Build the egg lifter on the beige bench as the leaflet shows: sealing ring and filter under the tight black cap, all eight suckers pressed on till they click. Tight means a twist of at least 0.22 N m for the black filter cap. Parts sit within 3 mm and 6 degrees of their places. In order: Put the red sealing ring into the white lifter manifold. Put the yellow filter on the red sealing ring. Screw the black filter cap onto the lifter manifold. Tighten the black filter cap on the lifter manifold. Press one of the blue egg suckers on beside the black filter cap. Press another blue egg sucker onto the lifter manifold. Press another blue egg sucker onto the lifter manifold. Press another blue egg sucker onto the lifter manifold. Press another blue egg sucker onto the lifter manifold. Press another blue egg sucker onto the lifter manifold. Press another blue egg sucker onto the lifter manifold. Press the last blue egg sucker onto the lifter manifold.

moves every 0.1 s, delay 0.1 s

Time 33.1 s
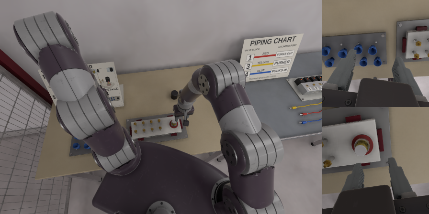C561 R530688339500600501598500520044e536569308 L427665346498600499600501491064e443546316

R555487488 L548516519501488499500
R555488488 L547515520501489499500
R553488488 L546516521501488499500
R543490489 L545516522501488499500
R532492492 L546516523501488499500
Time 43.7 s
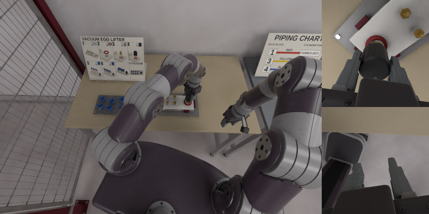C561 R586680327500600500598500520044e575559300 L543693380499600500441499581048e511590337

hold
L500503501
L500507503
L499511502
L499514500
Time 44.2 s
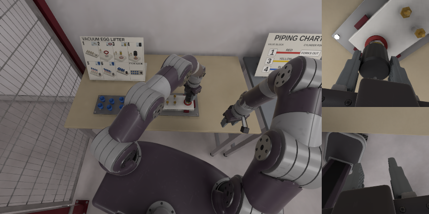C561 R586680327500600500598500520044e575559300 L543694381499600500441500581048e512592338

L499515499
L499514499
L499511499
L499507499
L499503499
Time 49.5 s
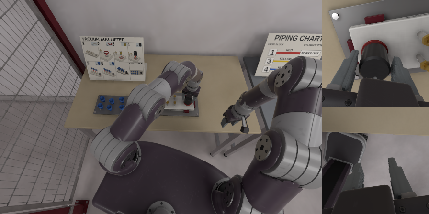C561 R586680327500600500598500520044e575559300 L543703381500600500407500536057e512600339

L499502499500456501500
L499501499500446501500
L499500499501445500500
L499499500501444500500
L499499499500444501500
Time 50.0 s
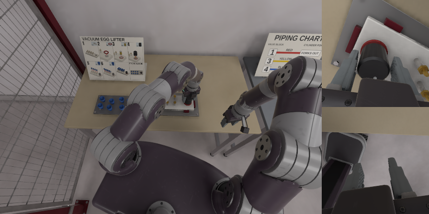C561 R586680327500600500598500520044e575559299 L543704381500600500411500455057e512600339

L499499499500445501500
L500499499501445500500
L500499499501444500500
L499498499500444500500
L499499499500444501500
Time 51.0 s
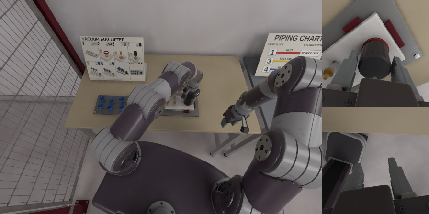C561 R586680327500600500598500520044e575559300 L543704381499600500581501442057e512600339

L499499499500445500500
L499499499500444500500
L500499499501445500500
L499499499501445500500
L499499499500444500500
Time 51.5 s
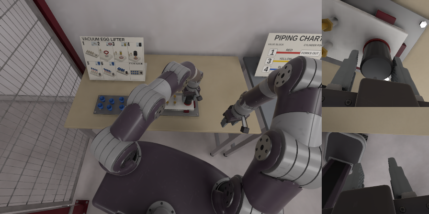C561 R586680327500600500598500520044e575559300 L543704381500600500593500538057e512600339

L499499499500444500500
L499499499500446501500
L500499499500445501500
L500499499501445500500
L499499499501446500500
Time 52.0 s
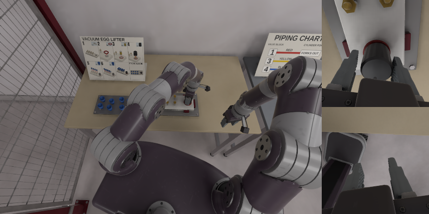C561 R586680327500600500598500520044e575559300 L543704381499600499515501599057e512601339

L499499499501445500500
L499499500501449500500
L499499500500470500500
L499499499500489500500
hold
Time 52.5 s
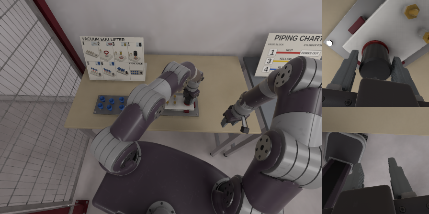C561 R586680327500600500598500520044e575559300 L543704381500600500441500581057e512601339

hold
L499499499500501500487
hold
hold
hold
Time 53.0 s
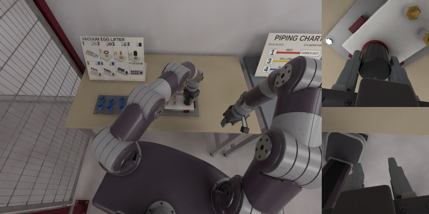C561 R586680327500600500598500520044e575559299 L543704381500600500441500581048e512600339

L499499498500505500495
L499499498500525500500
L499499498500545500500
L500499498500554500500
L500499498499556500500
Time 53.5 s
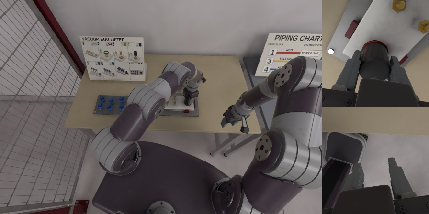C561 R586680327500600500598500520044e575559299 L543704381499600500481500598048e512600338

L500499497499557500500
L500499497499556499500
L500499496499556500500
L500499496499556500500
L499499496499557500500
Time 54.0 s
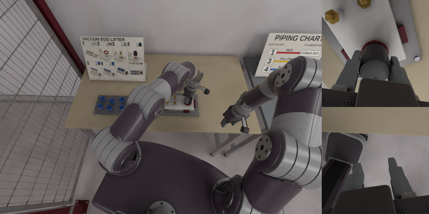C561 R586680327500600500598500520044e575559299 L543704381500600501566500575048e512600338

L499499495499557500500
L499499495499556500500
L498499495499556500500
L498499495499556500500
L498499495499556500500
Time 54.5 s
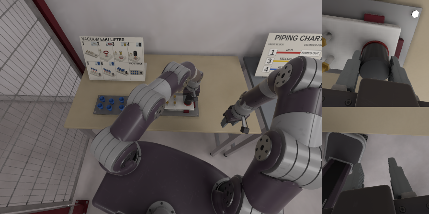C561 R586681327500600500598500520044e575559299 L543704381500600501596500472048e512600338

L497499495499557501500
L497499495499556501500
L497499495499556501500
L496499496499557500500
L496499496499557500500
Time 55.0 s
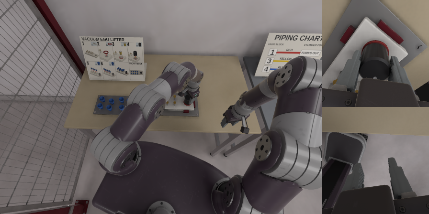C561 R585681327500600500598500520044e574559299 L543704381500600501526501403048e511601338

L496499496499556501500
L496499497499555501500
L496499497499556500500
L496499497499557500500
L497499498499556500500
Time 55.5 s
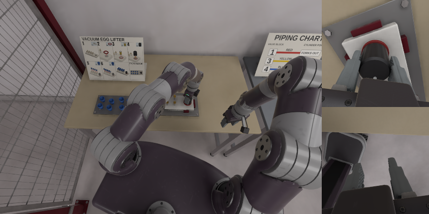C561 R585680327500600500598500520044e574559299 L543704381500600500431500428048e512601338

L497499498499556500500
L497499498499556500500
L497499498499557500500
L497499498500551500500
L498499499500530500500
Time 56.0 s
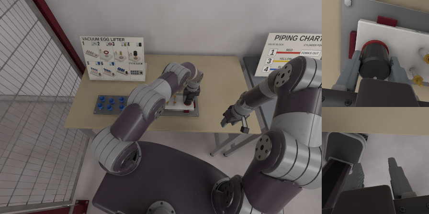C561 R586680327500600500598500520044e575559299 L543704381500600500402500521048e512601338

L498499499500511500500
hold
hold
L498499498500500500510
L498499498500500500509
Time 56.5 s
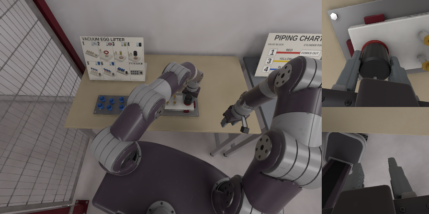C561 R586680327500600500598500520044e575559299 L543704381500600500407500538048e512601339

L499499499
hold
L499499499500495500500
L499499499500476500500
L499499499500456500500
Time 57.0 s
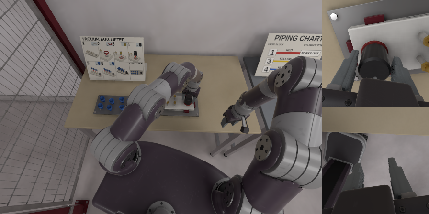C561 R586680327500600500598500520044e575559300 L543704381500600500405500531057e512601339

L499499499500446500500
L499499499500444501500
L499499499500445501500
L500499499501445501500
L500499499501444500500
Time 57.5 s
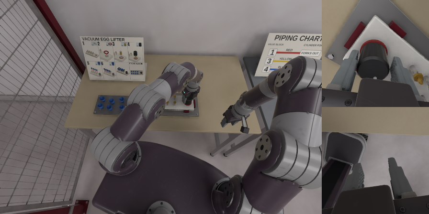C561 R586680327500600500598500520044e575559300 L543704381499600500421499438057e512601339

L499499499501444500500
L499499499500445500500
L499499499500445500500
L499499499500445501500
L499499499500446501500
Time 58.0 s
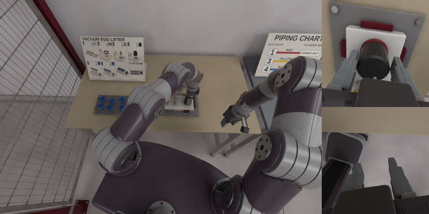C561 R586680327500600500598500520044e575559300 L543704381500600500513500401057e512601339

L499499499500445500500
L499499499501444500500
L499499499501446500500
L499499499500445500500
L499499500500445500500
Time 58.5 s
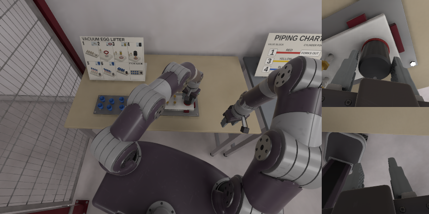C561 R586680327500600500598500520044e575559300 L543704381500600500591500458057e512601339

L499499499500444500500
L499499499500445500500
L499499499500445500500
L500499499501445501500
L500499499501445501500
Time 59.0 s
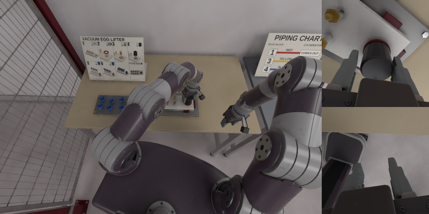C561 R586680327500600500598500520044e575559300 L543704381500600500583500556057e512601339

L499499499501444500500
L499499499500444500500
L499498499500444500500
L499499499501446500500
L499499499501445500500
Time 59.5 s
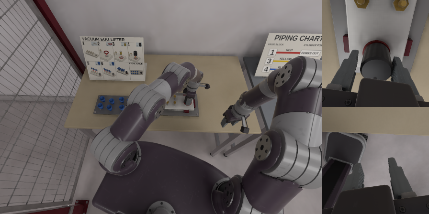C561 R586680327500600500598500520044e575559300 L543704381500600500494500600057e512601339

L499499499500450500500
L499499499500469500500
hold
L499499499500499500500
hold
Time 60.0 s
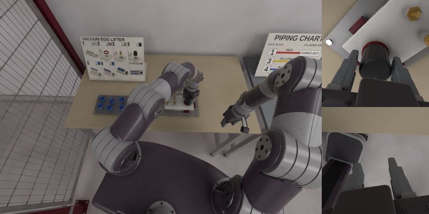C561 R586680327500600500598500520044e575559300 L543704381500600500441500581057e512601339

L500499499500500500487
L500499499
hold
hold
L499499498500506500500
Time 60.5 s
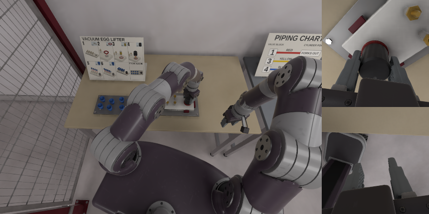C561 R586680327500600500598500520044e575559299 L543704381500600500441500581048e512601339

L499499498500525500494
L499499498500544500500
L499499498500554500500
L500499498500556500500
L500499497500556499500
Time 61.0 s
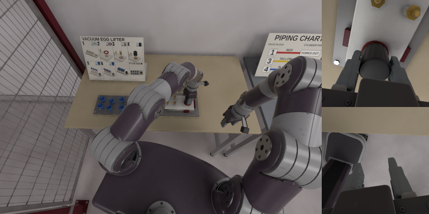C561 R586680327500600500598500520044e575559299 L543704381499600500511500599048e512601338

L500499497499557499500
L500499496499556499500
L499499496499556500500
L499499496499555500500
L499499495499557500500
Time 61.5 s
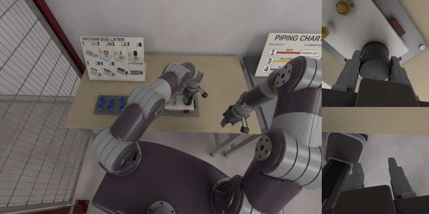C561 R586680327500600500598500520044e575559299 L543704381499600501586500551048e512601338

L499499495499557500500
L498499495498556500500
L498499495498555500500
L497499495499556500500
L497499495499556500500
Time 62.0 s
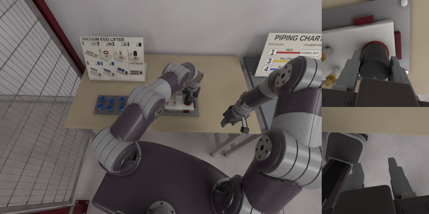C561 R585681327500600500598500520044e574559299 L543704381500600501583501444048e512601338

L497499495498556500500
L496499495498556501500
L496499496499556501500
L496499496499556501500
L496499496499556501500
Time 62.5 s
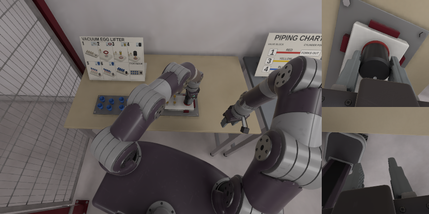C561 R585681327500600500598500520044e574559299 L543704381500600501496501400048e511601338

L496499497499556501500
L496499497499556501500
L496499497499556501500
L496499498499556501500
L497499498499555501500
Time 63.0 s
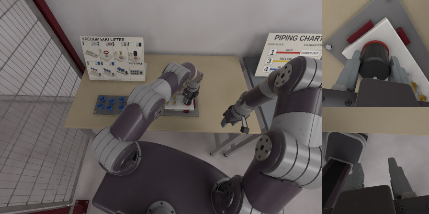C561 R586680327500600500598500520044e575559299 L543704381500600501413501451048e512601338

L497499498499556501500
L497499498499557501500
L497499498499551501500
L498499498499531501500
hold
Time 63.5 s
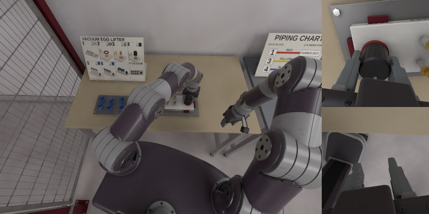C561 R586680327500600500598500520044e575559299 L543705381500600500407500536048e512601338

hold
L498499499500500500510
L498499499500500500509
hold
L500499499500487501500
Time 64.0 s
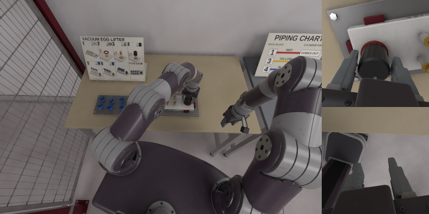C561 R586680327500600500598500520044e575559300 L543705381500600500407500537057e512601339

L500499499500466501500
L499499499500452500500
L499499499500448500500
L499499499500448500500
L499498499501447501500
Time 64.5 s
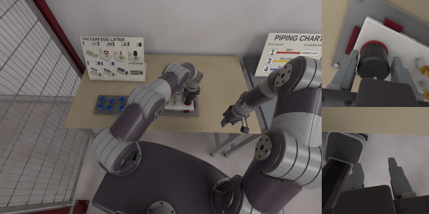C561 R586680327500600500598500520044e575559300 L543705381500600500409500458057e512602339

L499498499501448501500
L499499499500448500500
L499500499500448500500
L499499499500447501500
L500499499500448501500
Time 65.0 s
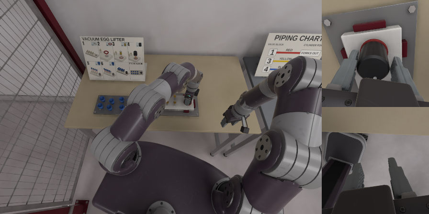C561 R586680327500600500598500520044e575559300 L543705381500600500474500403057e512602339

L499499499501448500500
L499499499501447500500
L499498499500447500500
L499499499500448500500
L499499500500449500500
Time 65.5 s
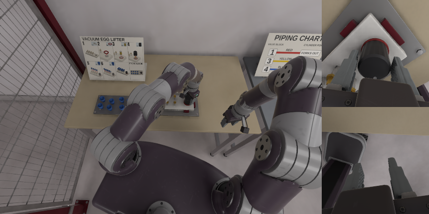C561 R586680327500600500598500520044e575559300 L543704381500600500565500424057e512601339

L499499499500461500500
L499499499500481500500
hold
hold
L499499499500501500486
hold
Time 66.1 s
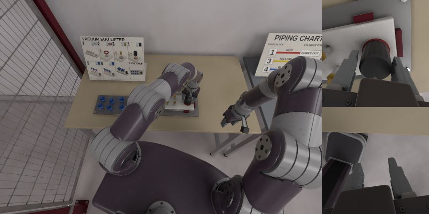C561 R586680327500600500598500520044e575559300 L543705381500600500591500460057e512602339

hold
hold
hold
L499499499
hold
L499499499500513500493
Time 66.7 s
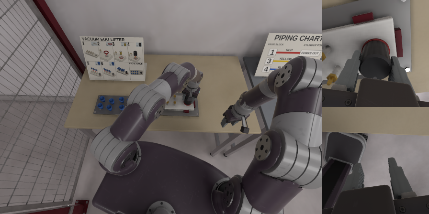C561 R586680327500600500598500520044e575559300 L543705381500600500591500459049e512602339

L499499499500535500504
L499499499500549500500
L499499499500552499500
L500499499500553499500
L500499498499553499500
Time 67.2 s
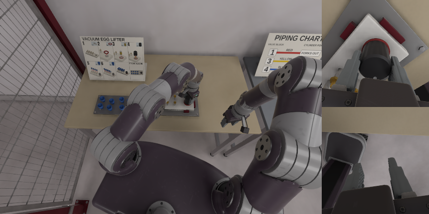C561 R586680327500600500598500520044e575559299 L543705381499600500542501409049e512602338

L500499498499553499500
L500499497499552499500
L500499497499553500500
L500499496499553500500
L500499496499547500500
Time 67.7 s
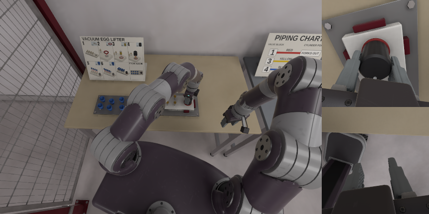C561 R586680327500600500598500520044e575559299 L543705381500600501448501415049e512601338

L500499495499540500500
L499499496499534500500
L498499496499528500500
L497499497499520500500
L497499497499510501500
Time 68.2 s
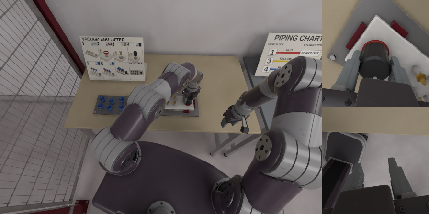C561 R586680327500600500598500520044e575559299 L543705381500600501407501464049e512601338

hold
hold
L499499499500500500500
hold
hold
hold
